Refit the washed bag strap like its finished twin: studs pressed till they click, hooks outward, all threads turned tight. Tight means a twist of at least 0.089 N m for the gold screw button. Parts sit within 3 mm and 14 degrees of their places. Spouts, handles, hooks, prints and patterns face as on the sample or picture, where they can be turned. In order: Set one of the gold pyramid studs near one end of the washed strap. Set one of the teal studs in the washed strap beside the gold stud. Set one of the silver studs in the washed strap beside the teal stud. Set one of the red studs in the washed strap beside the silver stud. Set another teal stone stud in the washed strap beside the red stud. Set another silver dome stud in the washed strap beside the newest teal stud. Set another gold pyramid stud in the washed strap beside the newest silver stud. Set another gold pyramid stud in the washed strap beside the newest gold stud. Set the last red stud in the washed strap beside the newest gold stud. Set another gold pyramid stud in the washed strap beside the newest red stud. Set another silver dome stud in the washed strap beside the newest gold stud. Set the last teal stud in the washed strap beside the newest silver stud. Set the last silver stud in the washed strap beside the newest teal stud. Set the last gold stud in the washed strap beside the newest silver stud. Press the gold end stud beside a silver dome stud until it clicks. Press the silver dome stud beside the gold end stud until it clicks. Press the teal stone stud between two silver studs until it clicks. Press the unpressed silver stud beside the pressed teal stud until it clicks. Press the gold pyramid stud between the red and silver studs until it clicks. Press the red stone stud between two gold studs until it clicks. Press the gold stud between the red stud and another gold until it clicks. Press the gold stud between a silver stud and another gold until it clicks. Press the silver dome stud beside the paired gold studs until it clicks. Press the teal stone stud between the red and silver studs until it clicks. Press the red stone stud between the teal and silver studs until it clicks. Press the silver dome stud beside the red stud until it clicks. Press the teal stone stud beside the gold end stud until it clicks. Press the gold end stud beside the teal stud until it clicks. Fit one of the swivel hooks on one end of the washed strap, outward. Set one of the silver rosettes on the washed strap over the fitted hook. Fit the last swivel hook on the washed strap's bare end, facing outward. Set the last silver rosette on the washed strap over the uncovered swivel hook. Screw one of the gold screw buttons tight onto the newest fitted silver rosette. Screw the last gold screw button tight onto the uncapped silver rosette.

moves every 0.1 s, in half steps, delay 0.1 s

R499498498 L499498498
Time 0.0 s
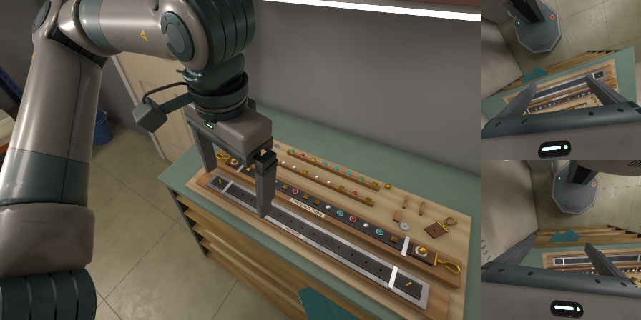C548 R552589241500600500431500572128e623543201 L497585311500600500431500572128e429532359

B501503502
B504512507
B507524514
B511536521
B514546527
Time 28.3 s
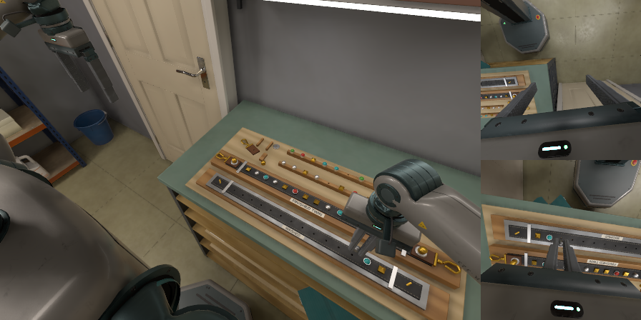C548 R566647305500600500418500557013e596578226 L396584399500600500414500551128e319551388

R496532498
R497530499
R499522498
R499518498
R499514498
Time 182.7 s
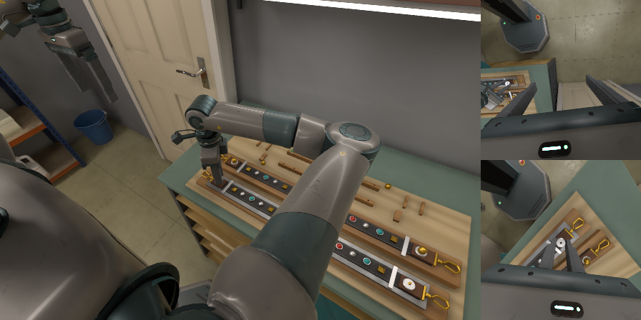C548 R476652368500600500498500600023e553588332 L395584399500600500414500551128e319551388

R501508497
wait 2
R500500496
R500494496
hold
R499494498
R500500500
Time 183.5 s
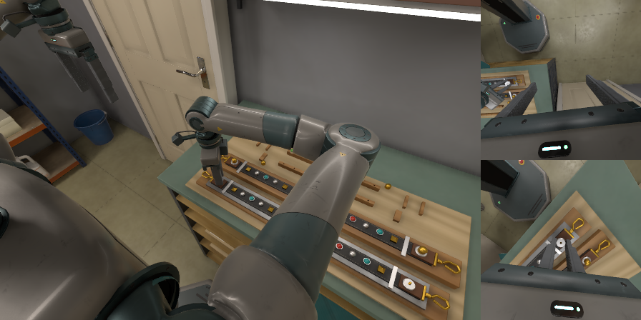C548 R476652368500600500498500600023e553588332 L395584399500600500414500551128e319551388

R502506499
R501508497
hold
hold
hold
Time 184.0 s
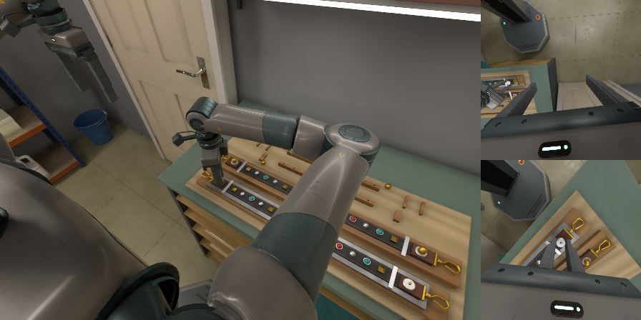C548 R476653368500600500498500600023e553589332 L395584399500600500414500551128e319551388

hold
R501502497
R501506497
R501510497
R501508497500500500510
R501504497500500500507
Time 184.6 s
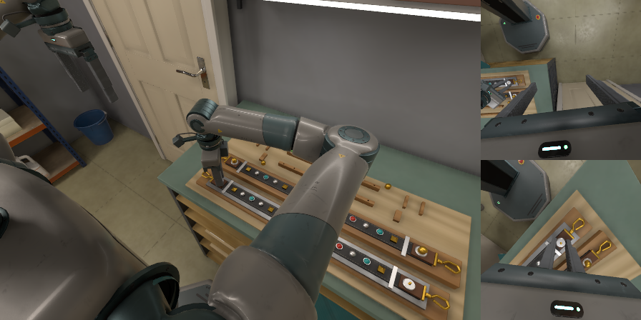C548 R476654368500600500498500600032e553590332 L395584399500600500414500551128e319551388

hold
R501500497
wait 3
R501484497
R502470499
R514454508501492502500
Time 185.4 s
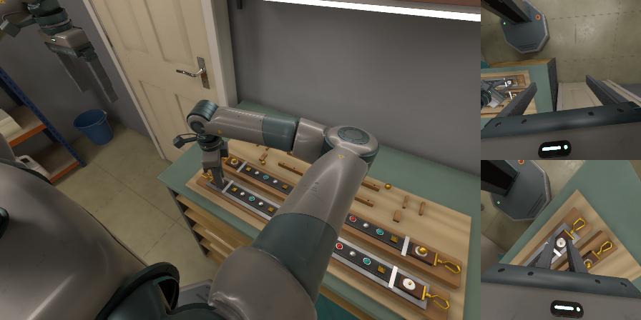C548 R476654368500600500498500600030e553590332 L395584399500600500414500551128e319551388

R530448515500484500497
R549456527500470500500
R560470534500460500500
R568484541500452500500
R571492541500450500500
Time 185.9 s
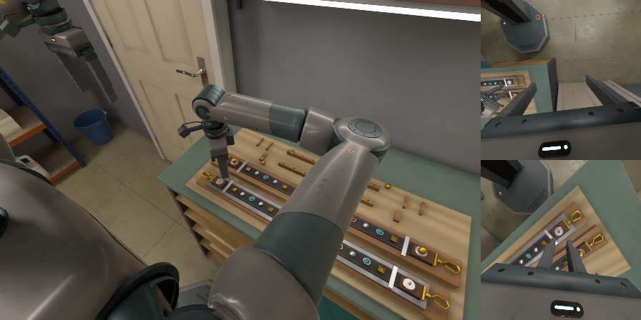C548 R482646372500600500484500599027e556583330 L395584399500600500414500551128e319551388

R571496541500450500500
R571498541500450500500
R572498543502448499500
R572498543502448499500
R572500543502448499500
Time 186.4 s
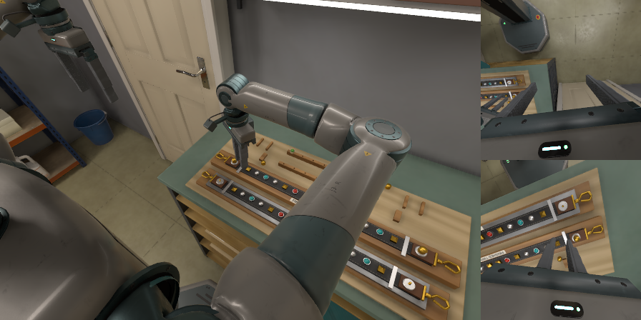C548 R498645382500600500448500585027e562581326 L395584399500600500414500551128e319551388

R570506542500450500500
R565518538500448500500
R557530533502448499500
R541538522502448499500
R526536512502450499500
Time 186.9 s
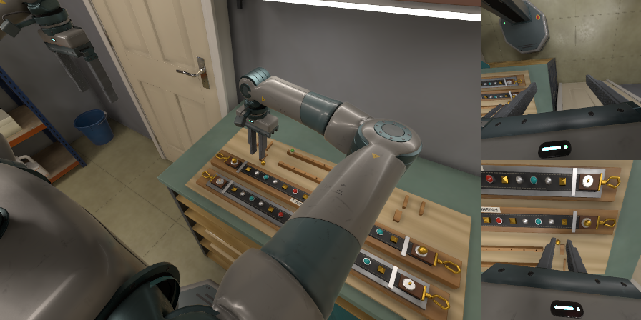C548 R511649391500600499421500561027e564581324 L395584399500600500414500551128e319551388

R512526504503460501500
R504516500500466500500
R501508497500454500500
R499502498500432500500
R501500497500416500500
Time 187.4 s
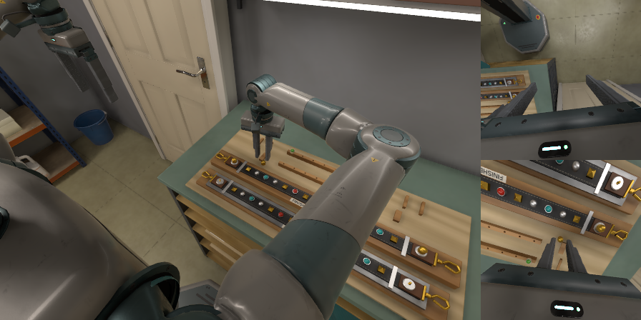C548 R513653392500600500407500538027e564583324 L395584399500600500414500551128e319551388

R501498497500412500500
R501498497500436500500
hold
R501498497501486502500
hold
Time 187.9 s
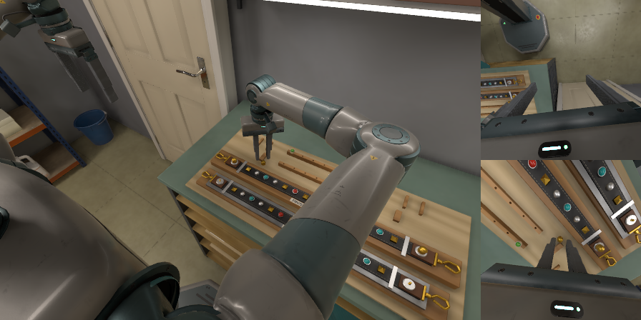C548 R513654392500600499401500488027e564582324 L395584399500600500414500551128e319551388

hold
hold
hold
R501514497502496499500
R502528499502492499500
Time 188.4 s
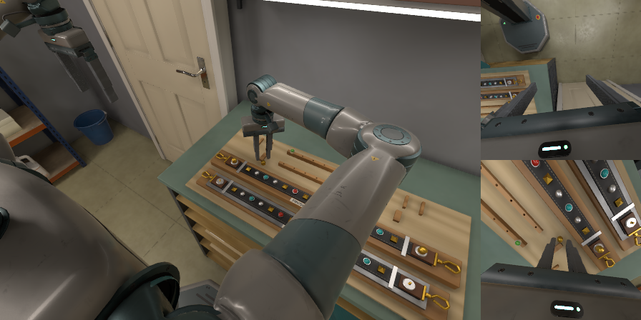C548 R513654392499600500401499487027e564582323 L395584399500600500414500551128e319551388

R502538499502490499500
R502536499500488500500
R501528497500488500500
R501520497500488500500
R501512497
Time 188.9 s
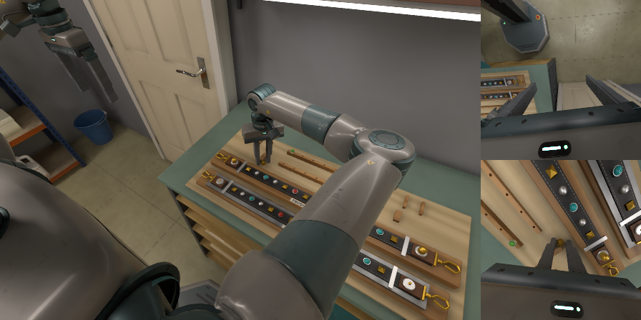C548 R513661392500600500402499480027e564586323 L395584399500600500414500551128e319551388

R501508497
hold
hold
hold
R501498497500500500473
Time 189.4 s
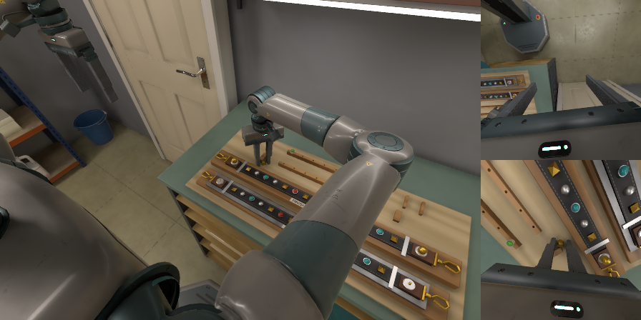C548 R513662392500600500403500477027e564587323 L395584399500600500414500551128e319551388

hold
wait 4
R501490497
R501480497
R501462497500494500500
R498446497500490500500
